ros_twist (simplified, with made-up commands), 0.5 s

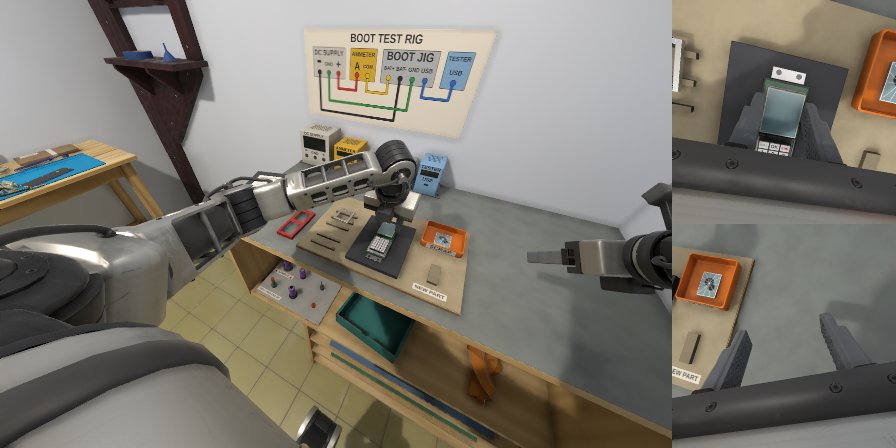R 546 -162 121, 57 31 -76, 47 -88 0, 70. L 547 152 57, 32 2 -95, 5 -100 0, 37. Base. Camera 112 44 436, 64 39 -66, 52 -85 0

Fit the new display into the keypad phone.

right_twist: {linear: {x: 0.000, y: 0.000, z: 0.000}, angular: {x: 0.00, y: 0.00, z: 0.00}}
right_gripper: {position: 0.070}
left_twist: {linear: {x: -0.001, y: -0.002, z: -0.012}, angular: {x: 0.00, y: 0.00, z: 0.02}}
left_gripper: {position: 0.034}
cmd_vel: {linear: {x: 0.000, y: 0.000}, angular: {z: 0.000}}
